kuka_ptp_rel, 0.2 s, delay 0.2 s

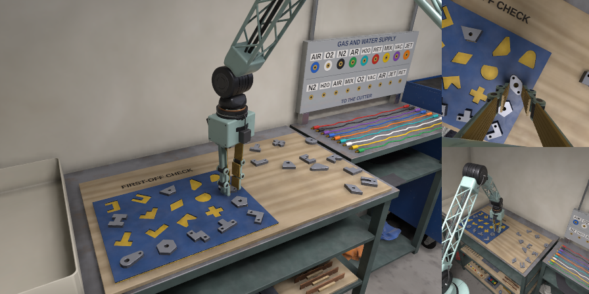R joints 75 45 101 0 34 0, 238 -766 905, 0 0 -100, -96 -26 0, 37. Torso joints 154. Base. Camera 714 -21 1485, -45 -77 -45, -86 51 0

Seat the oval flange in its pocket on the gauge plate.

GRIP(51.9)
